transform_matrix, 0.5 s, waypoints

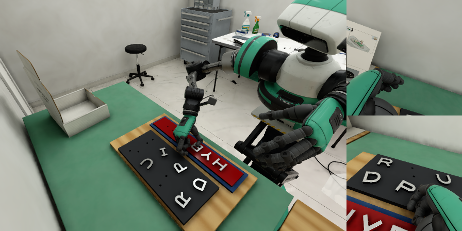R 461 -122 38, -5 46 -88, 99 10 0, 29, tips 17 16 107, 16 78 108, 6 43 74, -10 40 66, -21 39 59. L 470 92 306, 40 -71 -58, -86 -51 3, 96, tips 15 12 123, 21 -106 124, 4 -106 125, -13 -107 122, -28 -104 102. Camera 786 207 573, -46 -64 -62, -81 59 -1
right matrix: -0.090 0.995 -0.048 0.461 0.880 0.102 0.464 -0.122 0.467 0.000 -0.884 0.038; gripper: 0.029; thumb: 0.017 0.016 0.107; index: 0.016 0.078 0.108; middle: 0.006 0.043 0.074; ring: -0.010 0.040 0.066; little: -0.021 0.039 0.059
left matrix: 0.318 -0.860 0.399 0.470 -0.482 -0.509 -0.713 0.092 0.817 0.034 -0.576 0.306; gripper: 0.096; thumb: 0.015 0.012 0.123; index: 0.021 -0.106 0.124; middle: 0.004 -0.106 0.125; ring: -0.013 -0.107 0.122; little: -0.028 -0.104 0.102

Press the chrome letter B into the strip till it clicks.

right matrix: -0.087 0.995 -0.050 0.461 0.881 0.100 0.462 -0.123 0.465 -0.004 -0.885 0.017; gripper: 0.030; thumb: 0.014 0.016 0.107; little: -0.021 0.040 0.059
left matrix: 0.319 -0.860 0.399 0.471 -0.482 -0.509 -0.713 0.092 0.816 0.035 -0.577 0.305
